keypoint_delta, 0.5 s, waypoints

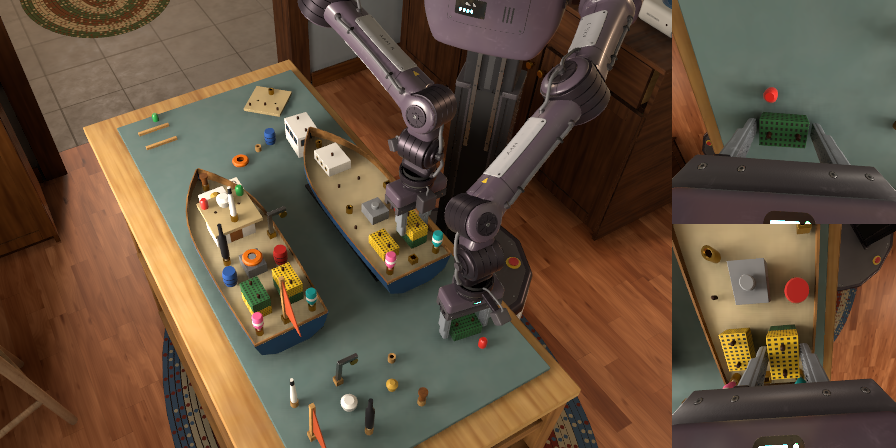R 141 1015 901, 0 100 0, 87 0 49, 42. L 234 1110 722, 0 100 0, -94 0 -33, 72. Base. Camera 1135, -1 75 66, 100 1 0

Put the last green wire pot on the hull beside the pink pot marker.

R501499500494500498503501501 L500498500523500508477500492 B500499500
